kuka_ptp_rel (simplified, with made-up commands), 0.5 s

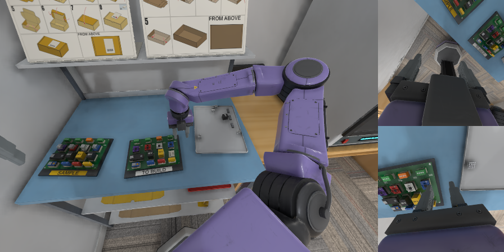R joints 131 56 47 116 81 88 50, 453 -243 84, 1 1 -100, -44 -90 -1, 40. L joints 152 43 54 100 -8 -118 84, 441 209 309, 0 0 -100, 0 -100 0, 94. Torso joints 656. Base. Head -35 48. Camera 115 -46 571, 55 -39 -74, -58 -82 0

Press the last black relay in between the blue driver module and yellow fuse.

R: PTP_REL {A1 9.10, A2 13.57, A3 -10.14, A4 -6.37, A5 -7.53, A6 7.49, A7 -20.98}
L: PTP_REL {A1 -0.03, A2 -0.05, A3 0.01, A4 -0.04, A5 0.00, A6 0.01, A7 0.00}
